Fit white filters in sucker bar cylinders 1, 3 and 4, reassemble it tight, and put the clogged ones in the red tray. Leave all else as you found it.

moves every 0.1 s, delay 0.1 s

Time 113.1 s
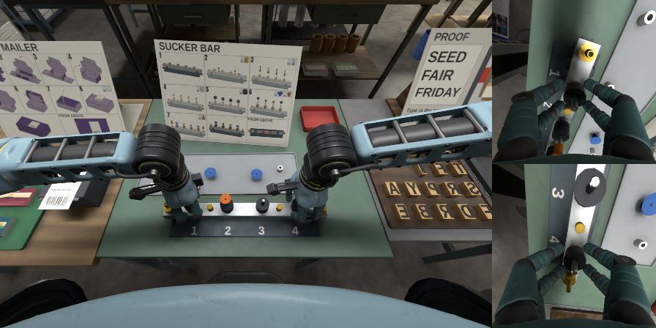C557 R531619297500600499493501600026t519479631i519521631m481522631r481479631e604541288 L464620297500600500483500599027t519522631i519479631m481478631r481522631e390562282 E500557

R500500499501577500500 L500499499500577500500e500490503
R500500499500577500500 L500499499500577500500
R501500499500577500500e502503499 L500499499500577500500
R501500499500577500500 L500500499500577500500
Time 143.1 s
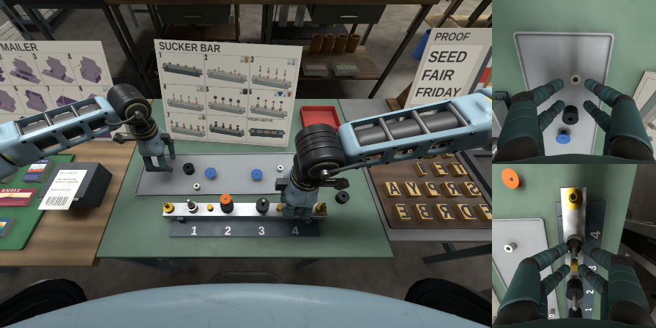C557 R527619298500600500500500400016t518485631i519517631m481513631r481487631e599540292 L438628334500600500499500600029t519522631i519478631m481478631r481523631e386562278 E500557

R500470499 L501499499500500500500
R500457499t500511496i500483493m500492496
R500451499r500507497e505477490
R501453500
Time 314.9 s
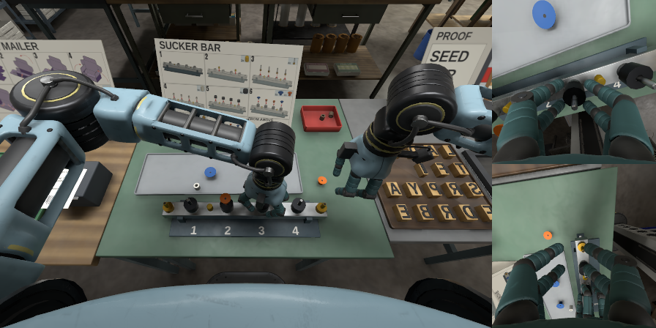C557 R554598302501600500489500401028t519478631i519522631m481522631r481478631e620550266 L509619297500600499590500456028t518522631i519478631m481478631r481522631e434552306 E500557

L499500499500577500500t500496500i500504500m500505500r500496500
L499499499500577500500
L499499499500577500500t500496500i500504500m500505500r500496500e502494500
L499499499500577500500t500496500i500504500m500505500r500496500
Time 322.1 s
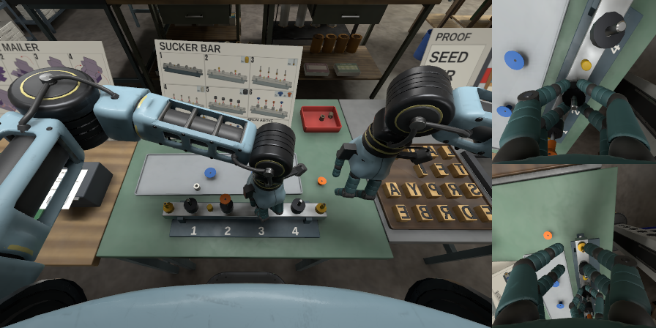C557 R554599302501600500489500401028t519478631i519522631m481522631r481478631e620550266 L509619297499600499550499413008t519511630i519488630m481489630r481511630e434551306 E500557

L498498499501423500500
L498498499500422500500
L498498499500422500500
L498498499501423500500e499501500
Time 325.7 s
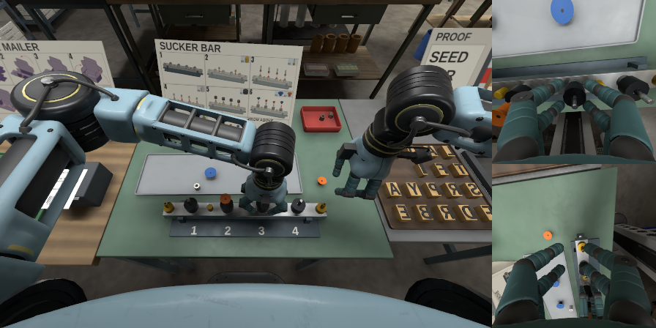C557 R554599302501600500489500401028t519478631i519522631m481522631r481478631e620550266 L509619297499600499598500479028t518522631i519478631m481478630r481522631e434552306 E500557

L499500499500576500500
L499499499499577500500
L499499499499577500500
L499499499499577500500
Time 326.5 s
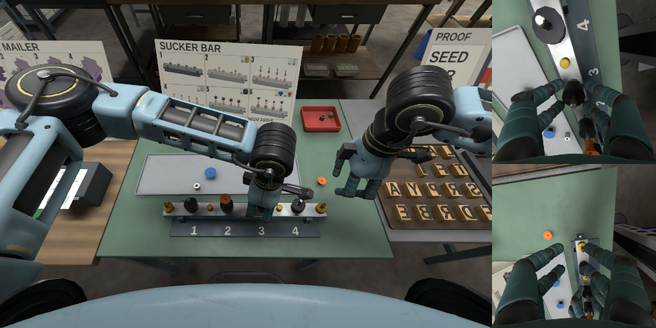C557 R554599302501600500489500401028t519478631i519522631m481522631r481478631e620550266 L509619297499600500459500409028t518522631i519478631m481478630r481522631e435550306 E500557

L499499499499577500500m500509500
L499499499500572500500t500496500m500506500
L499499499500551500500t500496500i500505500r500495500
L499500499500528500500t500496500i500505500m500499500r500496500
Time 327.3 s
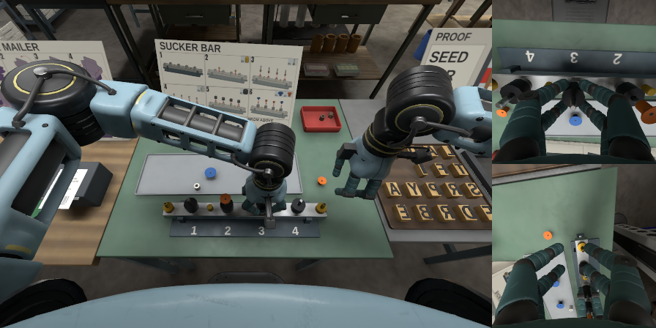C557 R554599302501600500489500401028t519478631i519522631m481522631r481478631e620550266 L509619297500600500400500498013t518514630i519485631m481484630r481514631e434549306 E500557

L499499499500486500500t500496498i500509496m500510496r500491496
L498499498500463500500t500496499i500509497m500509497r500492497
L498498498500441500500m500508497e499499499
L498499499501429500500t500496499i500509497m500509497r500491497
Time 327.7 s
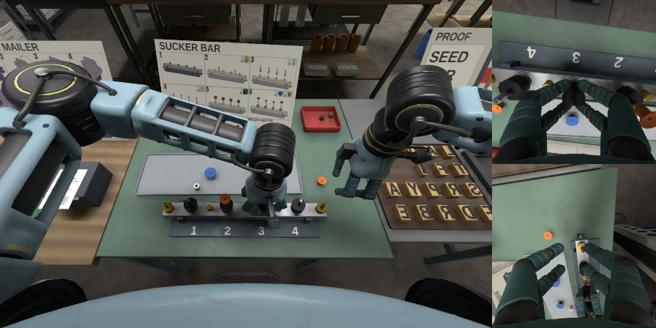C557 R554599302501600500489500401028t519478631i519522631m481522631r481478631e620550266 L509619297500600500401500483009t518513629i519487630m481487630r481512630e434549306 E500557

L499499499501425500500t500495498i500511495m500511495r500490496
L499499499501423500500t500494498i500513495m500513495r500488496
L498499499500423499500t500493498i500514494r500487495
L498499499500423499500m500513495
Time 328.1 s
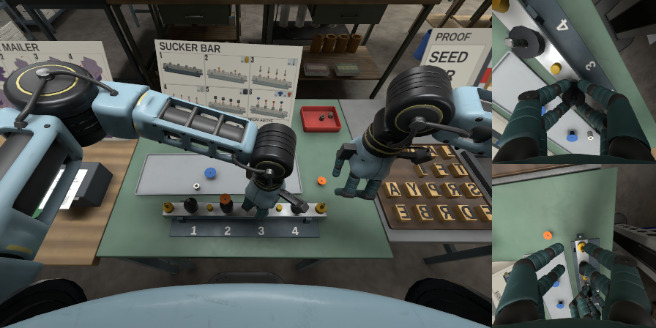C557 R554599302501600500489500401028t519478631i519522631m481522631r481478631e620550266 L509619297499600500447500415008t519512629i519488630m481488630r481512630e435550306 E500557

L498499499500423499500
L498499499500423500500
L498499499501424500500
L498499499501424500500
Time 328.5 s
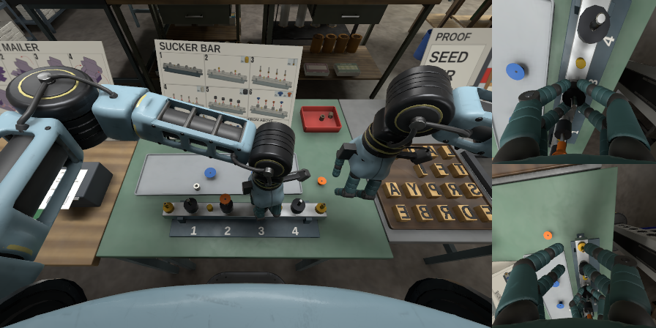C557 R554599302501600500489500401028t519478631i519522631m481522631r481478631e620550266 L509619297500600499533499406008t519512630i519488630m481489630r481511630e434551306 E500557

L498499498501424500500e500500500
L498499498500423500500
L498499498500423500500
L498499499500423500500
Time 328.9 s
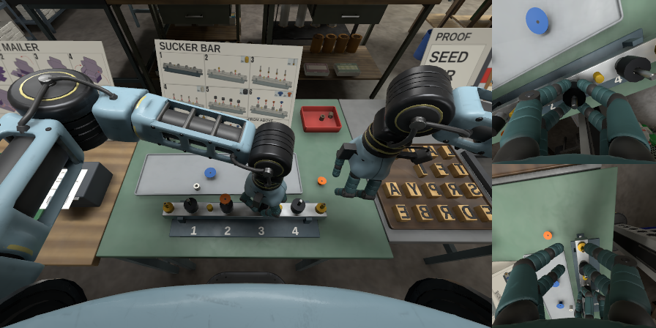C557 R554599302501600500489500401028t519478631i519522631m481522631r481478631e620550266 L509619297500600499594500466007t519512630i519488630m481489630r481511630e434552306 E500557

L499499499500423500500
L499499499500424500500
L498499499500424500500
L498499499500424500500
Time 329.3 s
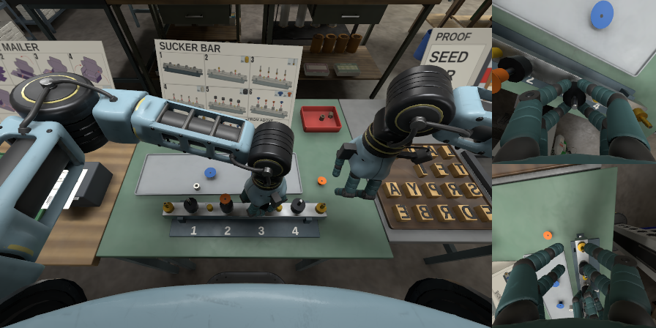C557 R554599302501600500489500401028t519478631i519522631m481522631r481478631e620550266 L509619297501600499585500552007t519512630i519489630m481489630r481512630e433553306 E500557

L498499499500423500500
L498499499500423500500
L498499499500423500500
L498498499500423500500
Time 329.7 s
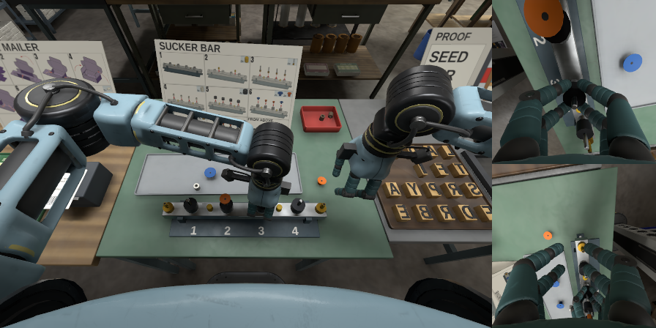C557 R554599302501600500489500401028t519478631i519522631m481522631r481478631e620550266 L509619297501600500514500599007t519512630i519489630m481489630r481512630e432555305 E500557

L498497499500423500500e500502500
L498496499500423500500i501512495m501511495r501487494
L498497499500437500500
L499498499500461500500
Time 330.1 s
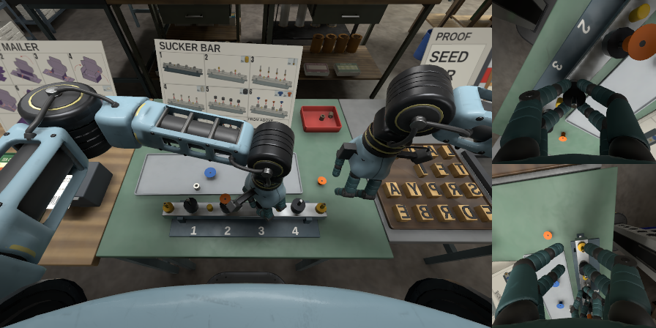C557 R554599302501600500489500401028t519478631i519522631m481522631r481478631e620550266 L509618297501600501431500572007t519512630i519489630m481489630r481512630e433556305 E500557

Lt499494497i501511495m501511495r501487494
Li501511495m501510495r501488494
L499500499500499500500t499497499i501507498m501506498r501492497
Li501508497m501507497r501492496
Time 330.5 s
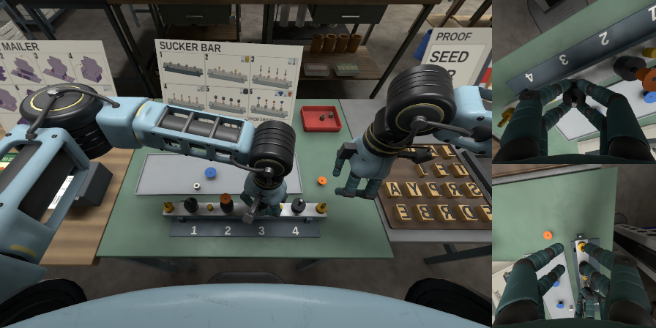C557 R554599302501600500489500401028t519478631i519522631m481522631r481478631e620550266 L509617297500600501411500545007t519511629i519488630m481489630r481511630e433557305 E500557

L499498499i501508497m501507498r501491497
L499493499i501509496m501508497r501491496
L499484499t499496498i501509496m501507497r501491496
L499470499i501509497m501508497r501491497
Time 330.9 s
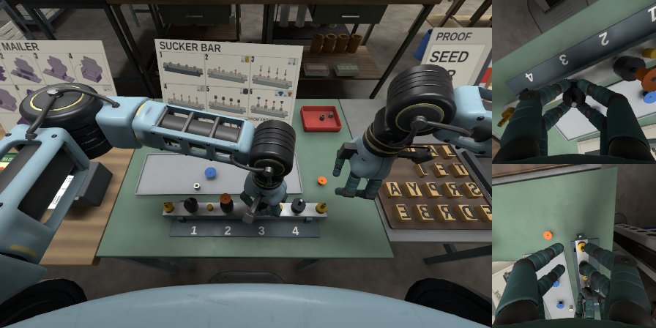C557 R554599302501600500489500401028t519478631i519522631m481522631r481478631e620550266 L509617297500600500411500545008t519512630i519488630m481488630r481512630e433557305 E500557

R498499499 L499458499i501508497m501508497r501491497
R493499498 L497456499i501509496m501508496r501490496
R485499497 L493462499t499494498i501511496m501510496r501488495
R471500496 L481475500500502500500t499493498i501512495m501512495r501487494
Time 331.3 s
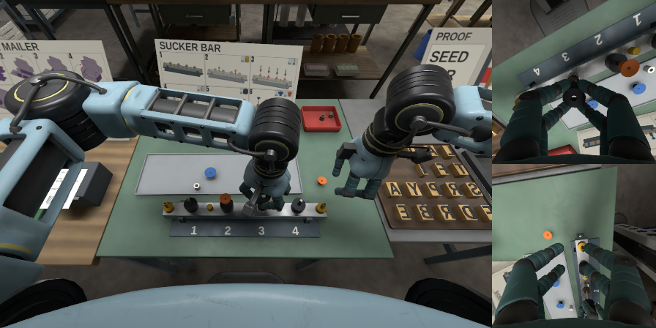C557 R553599302501600500489500401028t519478631i519522631m481522631r481478631e620550267 L509605297500600501411500545008t519512629i519488630m481488630r481512630e433551306 E500557

R457500495 L467487501500504500500i501513495m501512495r501486494
R445500494 L448495502500507500500t499493497i502513494m502512495r502486494
R437499494e457498554 L432498503500510500500i502513494m502512495r502487494
R434499493 L422499504499513501500t499494497i502512494m502511495r502487494
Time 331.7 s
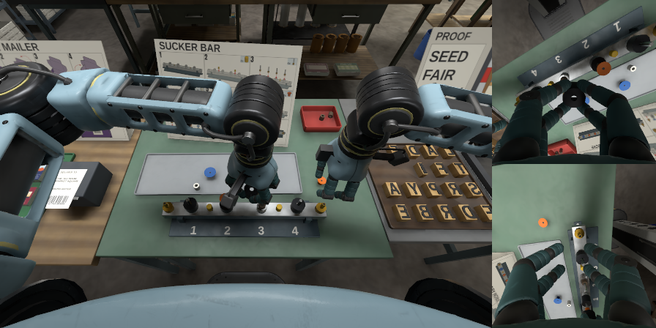C557 R539599301501600500489500401028t519478631i519522631m481522631r481478631e609550283 L497599298501600501413500550007t519511630i519488630m481489630r481511630e417549302 E500557

R433499492 L417500503499515501500i502512494m502512495r502487494
R435503492 L415500503499518501500i502512495m502512495r502487494
R438508492 L414500502500520501500i502512495m502512495r502487494
R449518493 L414500503500520502500i502512495m502512495r502487494
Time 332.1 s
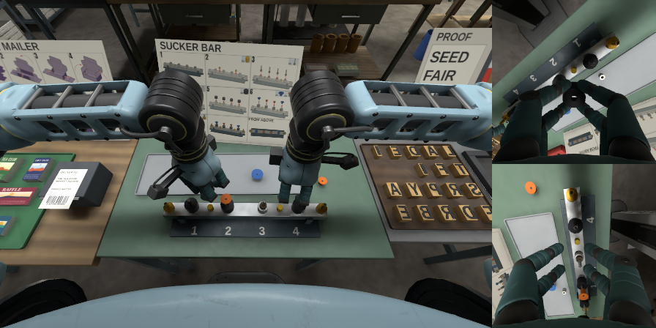C557 R520599299502600500489500401028t519478631i519522631m481522631r481478631e595550296 L474599300502600500422501562007t519512629i519488630m481489630r481511630e397550291 E500557

R461528494 L415500503500519502500i502513495m502512495r502487494
R477531497 L415500503500518502500i502513495m502512495r502487494
R490530498 L417500503500516502500i502513495m502512495r502487494
R498522499 L423500503500513502500i502512495m502512495r502487494
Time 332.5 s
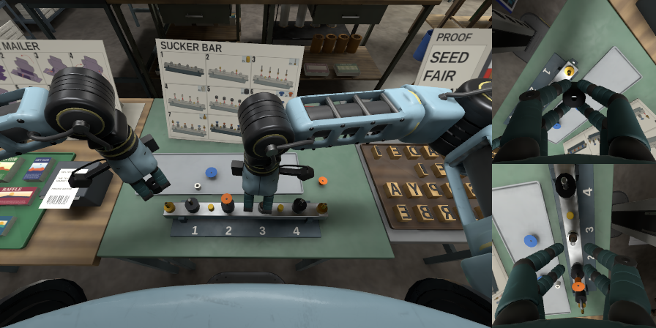C557 R505608297502600499489500401028t519478631i519522631m481522631r481478631e580555303 L442599301502600501440501580007t519512629i519488630m481489630r481511630e375550258 E500557

R501515499 L433500502500510502500i502512494m502512495r502487494
L450500501500507502500i502513494m502512495r502487494
R501503500 L465499501500505501500i502513494m502512495r502487494
L481499500i502512495m502512495r502487494
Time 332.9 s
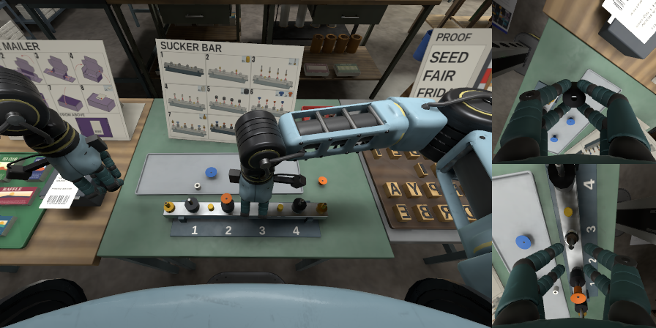C557 R504613297501600500489500401028t519478631i519522631m481522631r481478631e580557303 L420599303501600501449500586007t519512629i519489630m481489630r481511630e372548242 E500557

Lt499495498i502510496m502509496r502489495
Lt499497499i502508497m502507497r502492496
L500500499500500501500i502508497m502507497r502492496
R501500499 Li502508497m502507497r502491497
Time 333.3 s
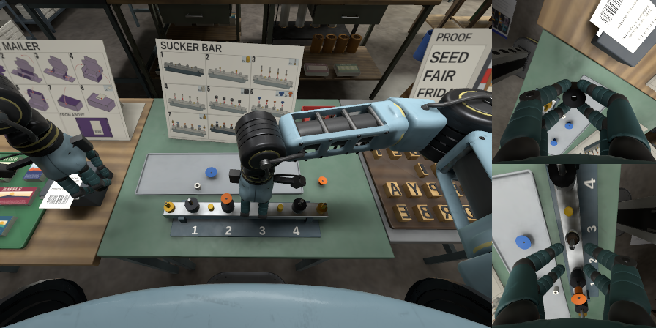C557 R504613298501600500489500401028t519478631i519522631m481522631r481478631e580557303 L417599303501600500450500587008t519512629i519488630m481489630r481512630e372548240 E500557

Lt499496499i502508497m502507498r502491497
L501499499i502508497m502507498r502491497
Li502508497m502507497r502491496
Li502508497m502507497r502491496
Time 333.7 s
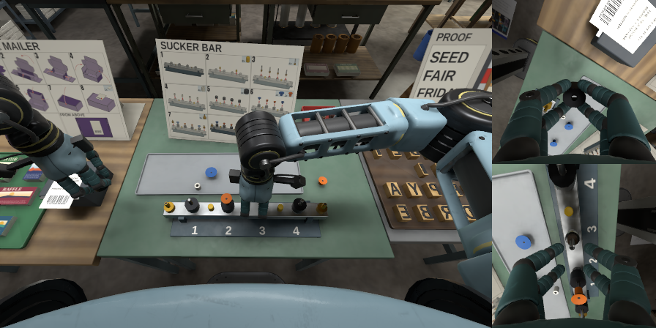C557 R504613298501600500489500401028t519478631i519522631m481522631r481478631e580557303 L417599303500600500451500587008t519512630i519488630m481488630r481512630e372548241 E500557

Li502508496m502508496r502491496
Li502508497m502507497r502491497
Li502508496m502507497r502491496
R503500499 L503499499i502508496m502507497r502491496
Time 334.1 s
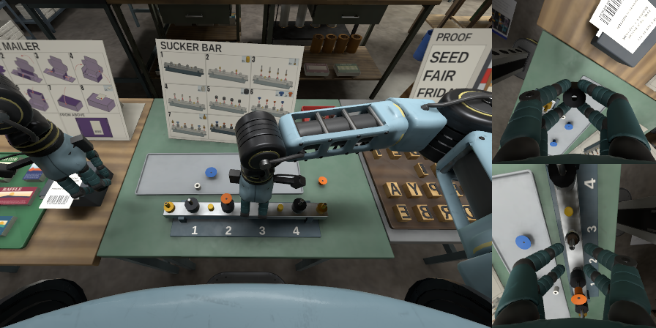C557 R504613298501600500489500401028t519478631i519522631m481522631r481478631e580557303 L417599303500600500451500587008t519512630i519488630m481489630r481512630e372548241 E500557

Li502508497m502507497r502491496
L503499499i502508497m502507497r502491496
Li502508497m502507497r502491496
Li502508497m502507497r502491496
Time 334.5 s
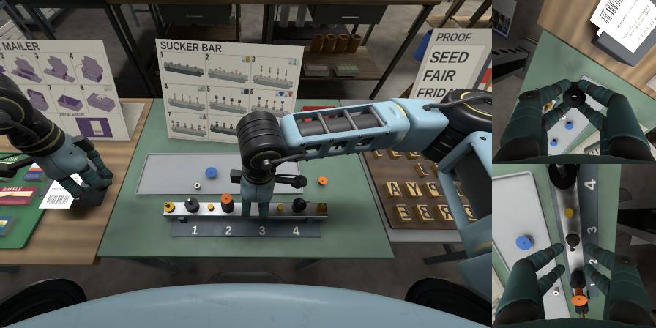C557 R505613298501600500489500401028t519478631i519522631m481522631r481478631e581557303 L417599303500600500450500587008t519512630i519488630m481488630r481511630e372548241 E500557

Li502508497m502507497r502491496
Li502508497m502508497r502491496
R501501499 Li502508497m502508497r502491497
R502504499 Li502508497m502508497r502491497
R502508499 Li502508497m502508497r502491497
R502513499 Li502508497m502507497r502491496
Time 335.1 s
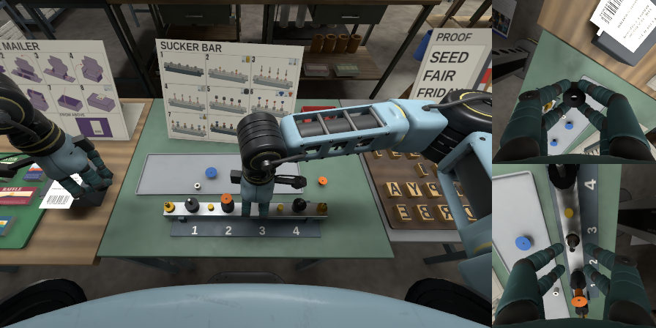C557 R505614298501600500489500401028t519478631i519522631m481522631r481478631e581557303 L417599303500600500450500587008t519512630i519488630m481488630r481512630e372548241 E500557

R502514499t500505500i500490500m500495500r500510500 Li502508497m502507497r502491496
R502512499 Li502508497m502508497r502491496
R501507499t500505500i500495500m500495500r500504500 Li502508497m502508497r502491496
R501504499t500505500i500496500m500495500r500504500 Li502508497m502508497r502491496
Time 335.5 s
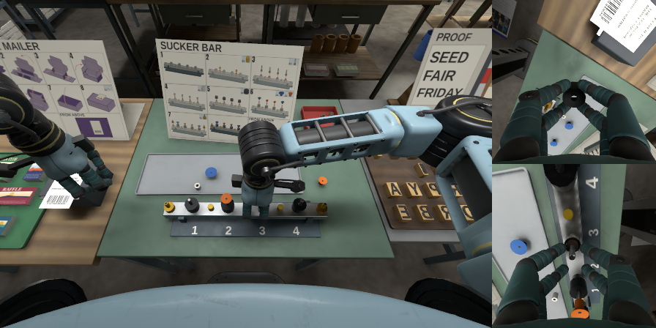C557 R505619298501600500489500401016t519482631i519514631m481518631r481486631e581559302 L417599303500600500450500587008t519512630i519488630m481488630r481511630e372548241 E500557

Rt500505500i500499500m500495500 Li502508497m502508497r502491496
Rt500502499i500498499m500498499r500502499 Li502508497m502508497r502491496
Rt500505497i500492496m500493497r500507497 Li503508497m503508497r502491496
Rt500508496i500485494m500488495r500512495 Li503508497m503508497r503491496
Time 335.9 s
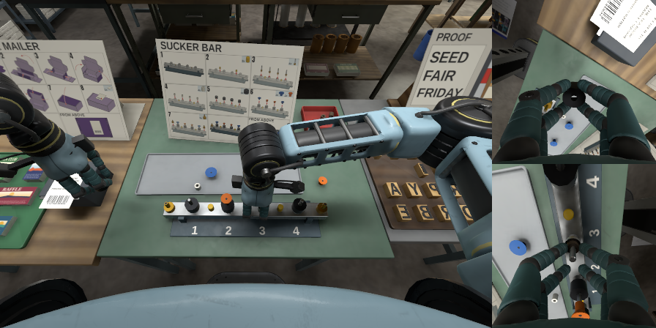C557 R505619298501600500489500401013t519484631i519514631m481513630r481488630e581560302 L417599303500600500450500587008t519512630i519488630m481488630r481511630e372548241 E500557

R501497498t500510496i500483493m500487494r500513494 Li503508497m503508497r503491496
R501491498i500485494 Li503508497m503508497r503491496
R501479499t500507498i500490496m500498499r500502499 Li503508497m503508497r503491496
R501465499t500504499i500494498m500502501r500498501 Li503508497m503508497r503491496
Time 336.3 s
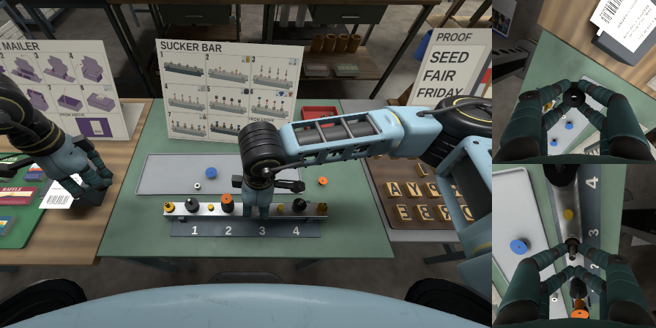C557 R505618297501600500489500401011t519485630i519512630m481507628r481495627e581559302 L417599303500600500450500587008t519512630i519488630m481488630r481511630e372548241 E500557

R501451500 Li503508497m503507497r503491496
R501441500t500506498i500492497m500499500r500501500 Li503508497m503507497r503491496
R504435504t500507498i500490496m500497499r500503499 Li503508497m503508497r503491496
R508432511t500508497i500488495m500496498r500505498 Li503508497m503508497r503491496
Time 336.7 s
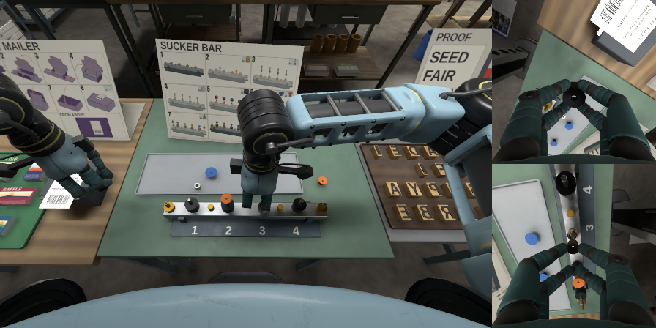C557 R505599298501600500489500401012t519485631i519513631m481508628r481494628e581550303 L417599303500600500450500587008t519512630i519488630m481488630r481511630e372548241 E500557

R516433523501500499500t500509497i500487495m500495498r500506498e511461494 Li503508497m503508497r503491496
R525434537502500500500t500510497i500485494m500493497r500507497e518457488 Li503508497m503508497r503491496
R534441549503500500500t500510496i500484493e522456483 Li503508497m503508497r503491496
R540453559504500500500m500493497e522468483 Li503508497m503508497r503491496
